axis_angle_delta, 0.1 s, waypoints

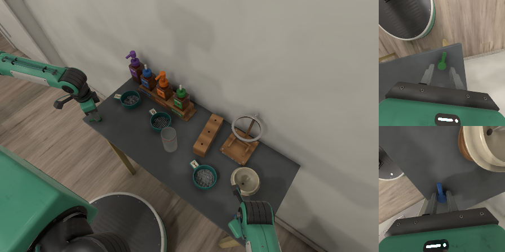R 335 -501 797, 0 -1 -100, 87 -49 1, 24. L 432 220 828, 0 -1 -100, 54 84 -1, 40. Base. Camera 175 -392 1617, 44 25 -86, 49 -87 0

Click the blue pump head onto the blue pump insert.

right position: 0.1 0.0 1.6; rotation: 0.72 0.48 0.51 0.5; gripper: 1.1
left position: 0.0 0.0 0.0; rotation: -0.01 -0.05 1.00 0.2; gripper: 4.0
base: 0.0 0.0 0.0
